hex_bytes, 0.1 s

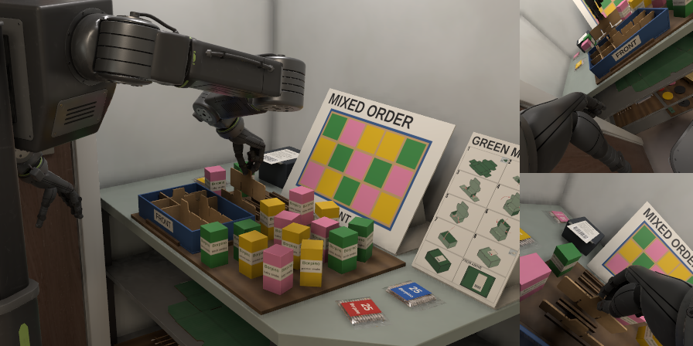R -27 560 1639, 0 100 0, 82 0 57, 0, tips 13 35 105, 20 46 105, 5 46 105, -9 33 53, -18 33 48. L -433 625 1493, -4 100 -7, -68 -8 -73, 81, tips 13 10 103, 18 -89 104, 3 -90 105, -11 -90 102, -24 -88 86. Base. Camera 678, 0 33 94, 100 0 0

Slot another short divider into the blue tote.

800805793802816741FFF800800800800800800800800800800800800800800800800800800800800800000800800800800800800800800800800800800800800800800800800
